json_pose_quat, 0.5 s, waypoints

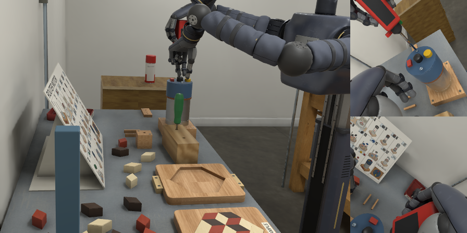R 514 -210 355, 1 0 -100, 98 -21 1, 34, tips 0 19 123, 22 65 124, 5 71 125, -11 75 122, -28 67 109. L 559 -56 258, 0 0 -100, -1 100 0, 29, tips 15 -25 125, 24 -69 126, 6 -69 126, -10 -40 66, -21 -39 60. Base. Camera 1147 1190 509, -40 -87 -28, -92 39 7
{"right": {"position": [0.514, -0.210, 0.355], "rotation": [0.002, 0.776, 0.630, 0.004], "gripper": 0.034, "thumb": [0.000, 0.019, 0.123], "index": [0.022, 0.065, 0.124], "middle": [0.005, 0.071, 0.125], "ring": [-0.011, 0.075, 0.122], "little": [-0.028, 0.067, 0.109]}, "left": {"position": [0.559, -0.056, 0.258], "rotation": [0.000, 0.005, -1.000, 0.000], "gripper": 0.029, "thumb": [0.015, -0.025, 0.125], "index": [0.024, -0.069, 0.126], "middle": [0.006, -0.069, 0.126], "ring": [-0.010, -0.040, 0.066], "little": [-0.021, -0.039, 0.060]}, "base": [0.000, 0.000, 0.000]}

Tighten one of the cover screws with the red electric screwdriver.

{"right": {"position": [0.511, -0.210, 0.356], "rotation": [0.002, 0.687, 0.727, 0.001], "gripper": 0.021, "thumb": [0.030, 0.064, 0.106], "index": [0.020, 0.050, 0.120], "middle": [0.004, 0.056, 0.120], "ring": [-0.012, 0.066, 0.120], "little": [-0.028, 0.066, 0.109]}, "left": {"thumb": [0.015, -0.025, 0.124]}}
